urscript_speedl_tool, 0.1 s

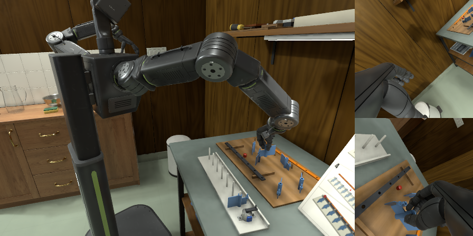R 327 399 680, 24 97 7, -30 0 95, 6, tips 13 31 105, 20 49 105, 5 50 106, -8 34 53, -18 33 48. L -297 79 1291, 0 100 -1, -99 0 -17, 81, tips 13 10 103, 18 -89 104, 3 -90 105, -11 -90 102, -24 -88 86. Camera 1310, -1 36 93, 100 4 0

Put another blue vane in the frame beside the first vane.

speedl(in_tool([0.030, -0.054, -0.081, 0.07, 0.01, 0.26]), a=5) # right
rq_move(255) # right
set_thumb([0.000, 0.000, 0.000]) # right
set_index([0.000, 0.000, 0.000]) # right
set_middle([0.000, 0.000, 0.000]) # right
set_ring([0.000, 0.000, 0.000]) # right
set_little([0.000, 0.000, 0.000]) # right
speedl(in_tool([0.000, 0.000, 0.000, 0.00, 0.00, 0.00]), a=5) # left
rq_move(0) # left
set_thumb([0.000, 0.000, 0.000]) # left
set_index([0.000, 0.000, 0.000]) # left
set_middle([0.000, 0.000, 0.000]) # left
set_ring([0.000, 0.000, 0.000]) # left
set_little([0.000, 0.000, 0.000]) # left
